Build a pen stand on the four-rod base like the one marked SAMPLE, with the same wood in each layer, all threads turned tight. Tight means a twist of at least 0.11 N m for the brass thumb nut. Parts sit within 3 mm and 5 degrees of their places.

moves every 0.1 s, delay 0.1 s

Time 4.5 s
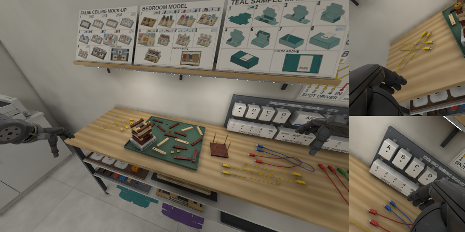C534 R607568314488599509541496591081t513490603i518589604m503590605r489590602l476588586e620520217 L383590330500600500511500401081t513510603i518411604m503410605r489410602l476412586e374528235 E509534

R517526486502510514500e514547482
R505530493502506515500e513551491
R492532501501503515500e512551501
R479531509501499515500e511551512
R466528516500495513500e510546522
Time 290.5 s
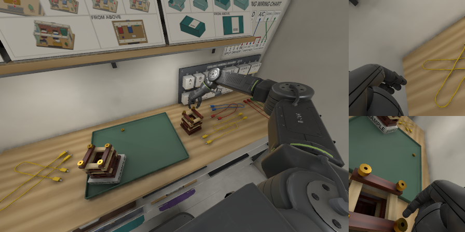C544 R526605379500600500401500490016t512519605i513559606m505537561r492534555l482533549e583549320 L344585251500600500564500424081t513510603i518411604m503410605r489410602l476412586e390522167 E475544

hold
Rm500500501
hold
R500497499
R499486499
R494476498500501500500e498487501
R476476495500506500500
R456484491500511500500
R441494488500514500500
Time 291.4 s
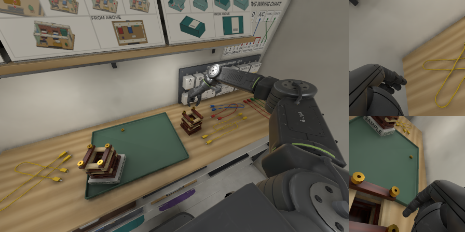C544 R523600379500600500400500492016t512519605i513559606m505537562r492534555l482533550e583547320 L344586251500600500564500424081t513510603i518411604m503410605r489410602l476412586e390522167 E475544

R435502486500516500500
R433509486500517501500e475494512
R433514486500517501500e469491513
R433517486500517501500
R433518485500516501500
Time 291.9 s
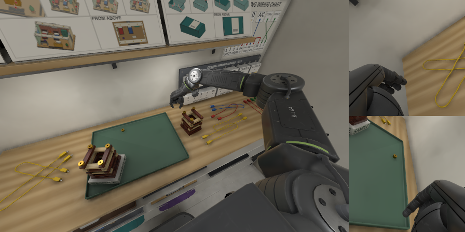C544 R498601374501600500401501514016t512519605i513560606m505537562r492534555l482533550e575544324 L344586251500600500564500424081t513510603i518411604m503410605r489410602l476412586e390522167 E475544

R433519485500516501500
R433519486501516501500e445488511
R434520486501517501500e438488509
R434519486501517501500e434489505
R434519486501517501500e433499502
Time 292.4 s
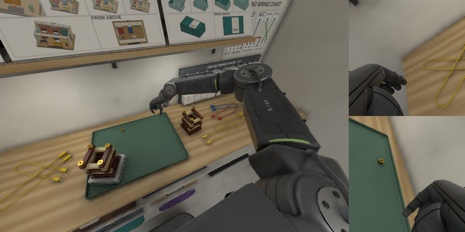C544 R470608368501600499407501536016t512519605i513560606m505537562r492534555l482533550e555539329 L344586251500600500564500424081t513510603i518411604m503410605r489410602l476412586e390522167 E475544

R434519486501516501500
R434520486501516501500
R433519487501516501500
R433519486501517501500e434533486
R435519487501517501500e437539480 Le499500501
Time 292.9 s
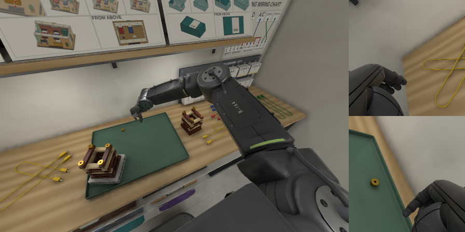C544 R443617363501600499417501556016t512519605i513560606m505537562r492534555l482533550e527541328 L344586251500600500564500424081t513510603i518411604m503410605r489410602l476412586e391522167 E475544

R444517489501515501500
R456514491501512501500
R473508493501508501500
R487504496
hold
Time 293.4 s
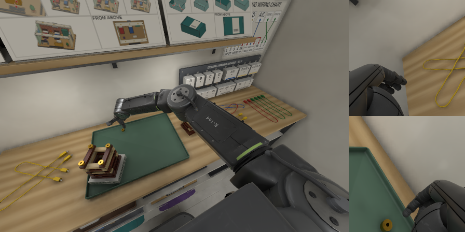C544 R422623359501600499429501571016t512519605i513560606m505537562r492534555l482533550e506554320 L344586251500600500564500424081t513510603i518411604m503410605r489410602l476412586e391522167 E475544

hold
hold
hold
R502509499
R503518500e498519497
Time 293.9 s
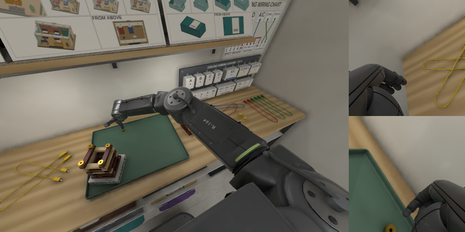C544 R420624359500600500431500572016t512519605i513560606m505537562r492534555l482533550e505554319 L344586251500600500564500423081t513510603i518411604m503410605r489410602l476412586e391522167 E475544

R503523500e499526496
R502522500e498527495
R502515500
hold
hold
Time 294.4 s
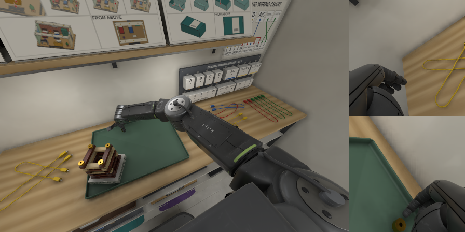C544 R421631359500600500431500572016t512519605i513560606m505537562r492534555l482533550e504562318 L344586251500600500564500423081t513510603i518411604m503410605r489410602l476412586e391522167 E475544

hold
hold
Rt500506500i500493500
hold
Rt500506500i500493500
Rt500504499i500495499
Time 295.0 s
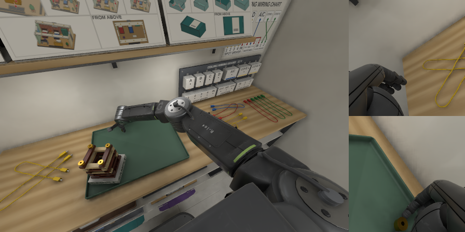C544 R421632359500600500431500572010t513523605i513555606m505537562r492534555l482533550e504563318 L344585251500600500564500424081t513510603i518411604m503410605r489410602l476412586e391522167 E475544

Rt501508497i502491497m500500499r500500499l500500499
Rt501510497i502489496m500500497r500500497l500500498
Ri502491497
Rt501512497i501490497m500500497l501500498
Rt501511497i501491497m500500497r500500498l501500498
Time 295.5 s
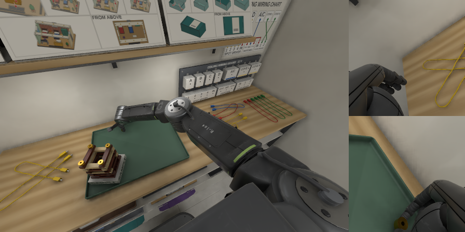C544 R421632359500600500431500572006t512526604i514551605m505537560r492534553l482533548e504563318 L344585251500600500564500424081t513510603i518411604m503410605r489410602l476412586e391522167 E475544

Rt501506499i500495499r500500498
Rm500500497r500500498l500500498
Rr500501498
R502497499t502505499i501495499l500501499
R505487499500499500500t502504499i501496499r499501500
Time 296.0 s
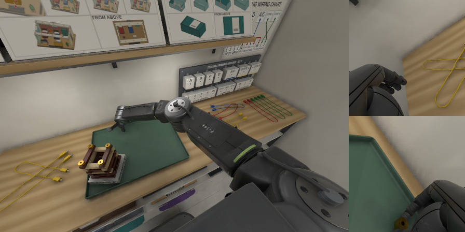C544 R421632359500600500431500572006t512526605i513552606m505537556r492534550l482533545e504563318 L344585251500600500564500424081t513510603i518411604m503410605r489410602l476412586e391522167 E475544

R510477499500498500500m500500501
R527472501500494500500l500500501
R545473501500490500500t500504499r500500501
R559475502500487500500t500503499i500497499m500500501
R565477502499486500500m500500501r500499501l500499501e570476522
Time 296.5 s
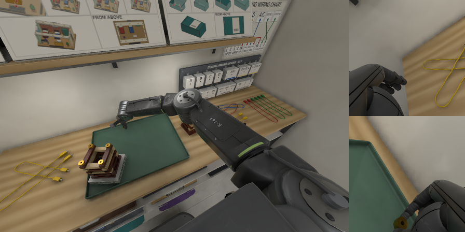C544 R427624359500600500427500568006t513526605i513552606m506537557r491535550l482534546e514557324 L344586251500600500564500423081t513510603i518411604m503410605r489410602l476412586e391522167 E475544

R567477501499485500500e570478515
R567478501499485500500t501506498i501494498e569481509
R567478501499485500500t501510497i501490497m500500499r500501499l500501499e568484504 Le498500502
R568479502499485500500t501512496i502488496m500500498r500501498l501501498
R568479502499485499500t501514496i502487495
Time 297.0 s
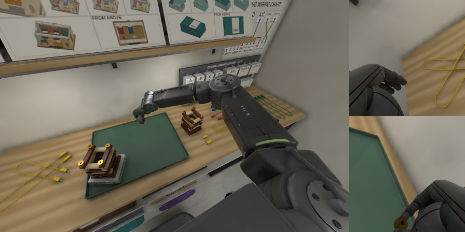C544 R453615361500600501415499552006t513526604i513551605m506537557r491534551l482533546e543548331 L344586251500600500564500423081t513510603i518411604m503410605r489410602l476412586e391522167 E475544

R567479502499485499500m500500498r500501498l500501498
R567478502499485500500m500500498r500501498
R567479502499485500500t502514496m500500498
R567478502500485500500e555500479
R567479502500484500500e549499478
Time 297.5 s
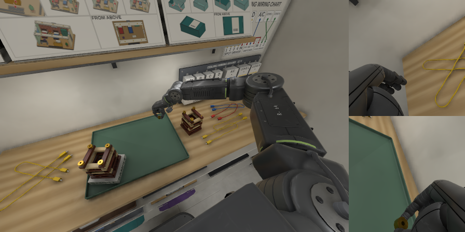C544 R480607362500600500406499533005t513526604i513551605m506537554r492536548l481535544e569546326 L344586251500600500564500423081t513510603i518411604m503410605r489410602l476412586e390522167 E475544

R567479502499484500500
R567480502499484500500
R568485502499485499500
R569492502499484499500
R569500502499484499500
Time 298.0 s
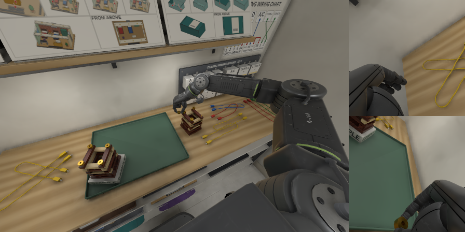C544 R507599363499600501401499513005t513527604i513551605m506537553r492536548l481535544e588547317 L344586251500600500564500423081t513510603i518411604m503410605r489410602l476412586e390522167 E475544

R568505502500485500500
R559507502500487500500
R547507501500489500500
R530504500
R516502500
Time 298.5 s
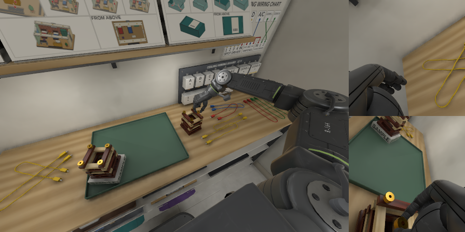C544 R531600364499600501400499493005t513527604i513551605m506537553r492536548l481535544e598549309 L344585251500600500564500423081t513510603i518411604m503410605r489410602l476412586e390522167 E475544

Rt502509498i501492498m500501499r500500499l500500499
Rt502505499i501495499m500501500
Rm500500501r500500501l501500500
Rt501505499i501495499l501499501
R501502499t500504499i500496499m500499502r500499502l501499502
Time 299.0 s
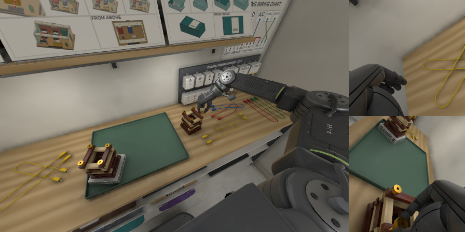C544 R535600364500600500401500490006t514526605i513552605m506538553r492536547l481535543e599550308 L344586251500600500564500423081t513510603i518411604m503410605r489410602l476412586e390522167 E475544

R501506500m500500502r500499502
R501509500m500500502l500500502
R501509500
R500507500
R500506499
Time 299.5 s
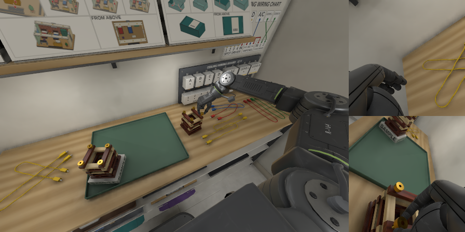C544 R535603365500600500401500490006t513526605i513552606m506537556r492535550l482534546e598550308 L344585251500600500564500424081t513510603i518411604m503410605r489410602l476412586e390522167 E475544

R500504499
hold
hold
hold
hold
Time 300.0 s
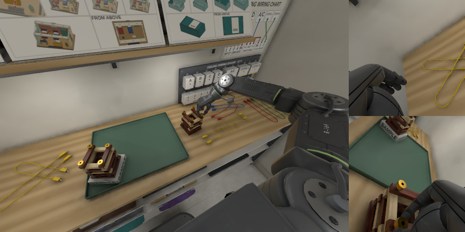C544 R535605365500600500401500490006t513526604i513552606m506537556r492535550l482534546e598551308 L344586251500600500564500424081t513510603i518411604m503410605r489410602l476412586e390522167 E475544

Rt500502499i500497499
Rt500499500i500499500
Ri500501500
Rt500498500i500502500
Rt500498500i500502500
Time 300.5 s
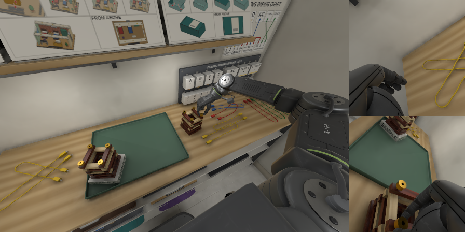C544 R535605365500600500401500490007t513525604i513553606m506537556r492535550l482534546e598551308 L344585251500600500564500424081t513510603i518411604m503410605r489410602l476412586e390522167 E475544

R501500499t500497500i500503500
Rt500495500i500505500m500500502r500500502l500500501
Rm500501503r500499503
Rr500499504l500500501
Rm499499504l500500501
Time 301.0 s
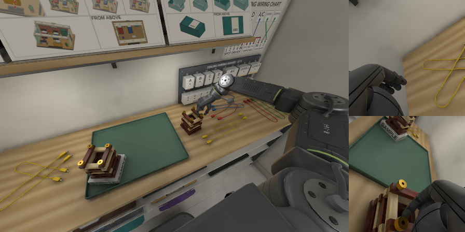C544 R535605365500600500401500490015t513521604i513559606m506537558r492534552l482534547e598551308 L344585251500600500564500424081t513510603i518411604m503410605r489410602l476412586e390522167 E475544

Rl500500501
Rr500500501l500500501
Rm500500501r500500501l501499502
Rl501499502
R501496500l500500501
R501490500l500499501e499495502
R500486499e500494501
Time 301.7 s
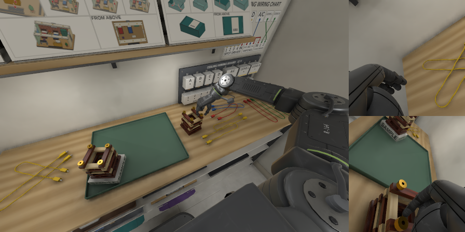C544 R535605365500600500401500490016t513519604i513560606m505536562r492534555l482533549e598551308 L344585251500600500564500424081t513510603i518411604m503410605r489410602l476412586e390522167 E475544

R500484499e500494500
R500487499
R501491499
hold
hold
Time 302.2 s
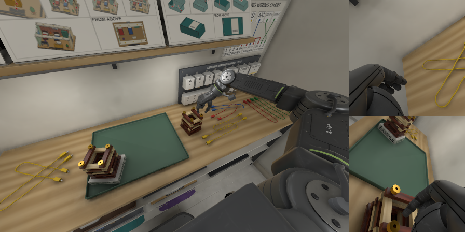C544 R535600365500600500401500490016t513519604i513560606m505536562r492534555l482533550e598550308 L344586251500600500564500424081t513510603i518411604m503410605r489410602l476412586e390522168 E475544

hold
R500499499
B500494500
B500485500
B500474500
B500464500
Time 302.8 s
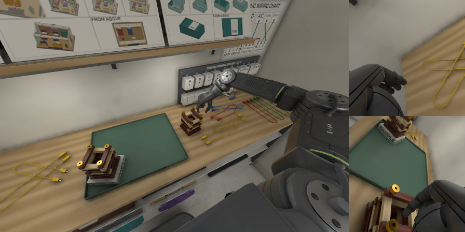C544 R536600365500600500401500490016t513519604i513560606m505536562r492534555l482533550e600550309 L344587251500600500564500423081t513510603i518411604m503410605r489410602l476412586e391522168 E475544

B500454500
B500447500
B500442500
B500439500
B500437500
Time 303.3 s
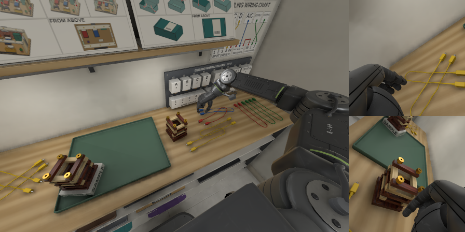C544 R536600365500600500401500490016t513519604i513560606m505536562r492534555l482533550e599550308 L344586251500600500564500423081t513510603i518411604m503410605r489410602l476412586e390522168 E475544

B500437500
B500439500
B500442500
B500448500
B500456500
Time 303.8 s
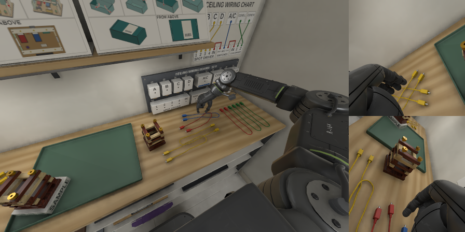C544 R535600365500600500401500490016t513519604i513560606m505536562r492534555l482533550e598550308 L343586251500600500564500424081t513510603i518411604m503410605r489410602l476412586e389522167 E475544

B500465500
B500475500
B500486500
hold
hold
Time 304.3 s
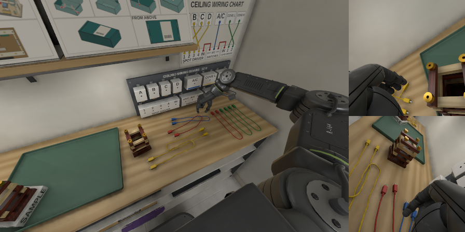C544 R535600365499600500401499490016t513519604i513560606m505536562r492534555l482533550e597550308 L343586251500600500564500424081t513510603i518411604m503410605r489410602l476412586e389522167 E475544

hold
hold
hold
hold
Lt509494502i500496498m500498500
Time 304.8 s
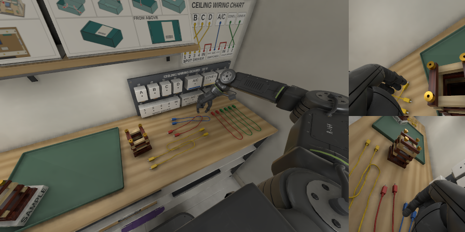C544 R535600365500600500401500490016t513519604i513560606m505536562r492534555l482533550e598550308 L344586251500600500564500424081t513510603i518411604m503410605r489410602l476412586e390522168 E475544

Lt536473499i502487494m500491498r500496499l500499499
Lt550447486i504474484m500481495r499490496l497495497
Lt539428469i504474481m500471488r497477487l493489491
Lt503425460i503480483m500473486r496474483l492488489
Lt487450471m500484490r497481486l493489489
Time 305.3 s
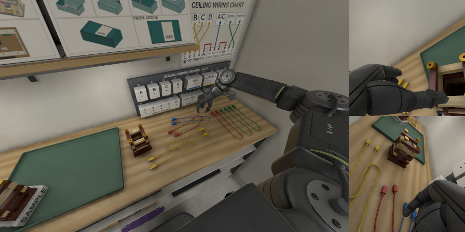C544 R535600365500600500401500490016t513519604i513560606m505536562r492534555l482533550e598550308 L344586251500600500564500424061t563465593i521390592m503391601r488399598l474408583e390522168 E475544

Lt483475485i501497497m500492493l496495494
Lt491495499i498505505m500500499r499497497
Lt495507506i493528520m500523512r500513510l499501501
Lt492520511i492555524m500567510r503554516l503526512
Lt483532509i495564516m502583479r506581492l510557501
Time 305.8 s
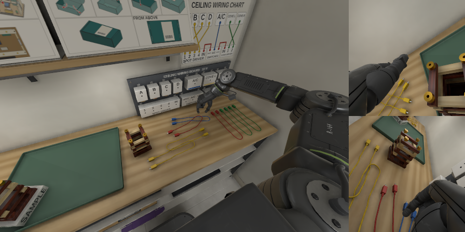C544 R535600365500600500401500490016t513519604i513560606m505536562r492534555l482533550e598550308 L344586251500600500564500424020t549416566i520388591m503380593r485382586l468401577e390522168 E475544

Lt474538499i498550504m502562462r506569463l513563477
Lt478530495r505535457l508541464
Lt486517494l504513472
Lt494507497m500501494r500501492l503501490
Lt496504498r500500497l501500496
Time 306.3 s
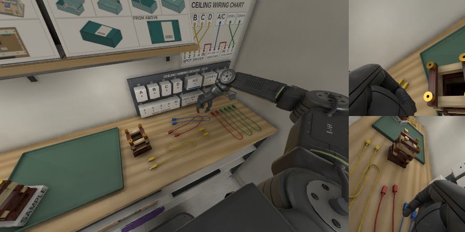C544 R535600365500600500401500490016t513519604i513560606m505536562r492534555l482533550e598550308 L344586251500600500564500424000t521459570i514455606m505463566r492466559l480468555e390522168 E475544

Rt500498500i500502500m500500502 Li501505499l501499497
Rt499490501i501511501m499503515
Rt499479501i502521501m499519535
Rt500474499i504523499m499538539
Rt500479498i503518497m501546528
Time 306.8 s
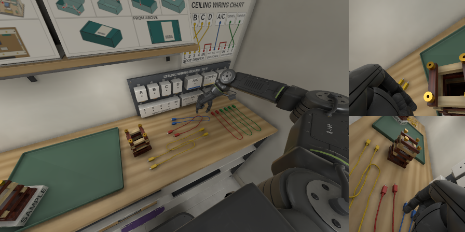C544 R535600365500600500401500490032t512510606i514571607m504539578r492534555l482533550e598550308 L344586251500600500564500424000t518463568i515460605m505463563r492466556l481467550e390522168 E475544

Ri505509497m501537510
Rm501521501
hold
hold
hold
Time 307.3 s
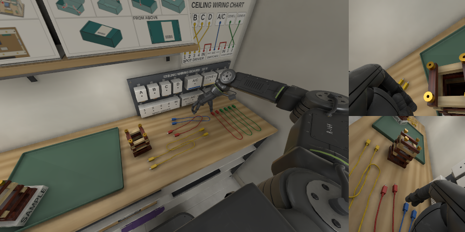C544 R535600365500600500401500490081t512490603i519586605m505589605r492534555l482533550e598550308 L344586251500600500564500424000t517463568i515460605m505463563r492466556l481467550e390522168 E475544

L499500499501500500500
L496501498502500499500e498508498
L492503497504500497500e496515497
L488505497505500496500e495522495
L485509498506501495500e492528497
L484512501507503494500e490534499
